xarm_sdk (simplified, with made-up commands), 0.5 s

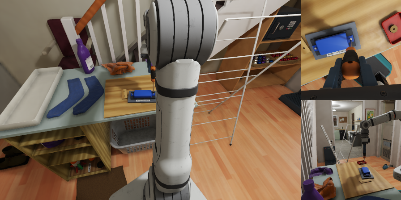R 482 -221 198, -1 -1 -100, -65 -76 1, 27. Camera -7 106 567, 60 -38 -70, -53 -85 0
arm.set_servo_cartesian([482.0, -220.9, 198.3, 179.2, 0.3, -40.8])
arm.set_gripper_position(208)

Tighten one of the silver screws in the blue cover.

arm.set_servo_cartesian([483.2, -221.6, 193.7, 179.3, 0.0, -68.2])
arm.set_gripper_position(135)
